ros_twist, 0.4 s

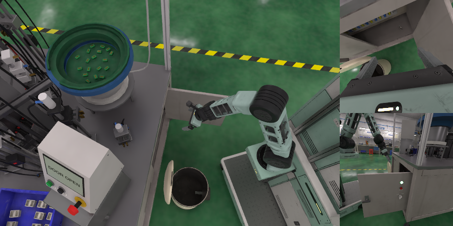R 548 -450 529, 40 -29 -87, -57 -82 2, 110. Camera 763 24 1735, -10 -41 -91, -96 27 -2

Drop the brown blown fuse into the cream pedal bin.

twist: {linear: {x: 0.001, y: 0.000, z: -0.103}, angular: {x: 0.00, y: 0.00, z: 0.00}}
gripper: {position: 0.110}
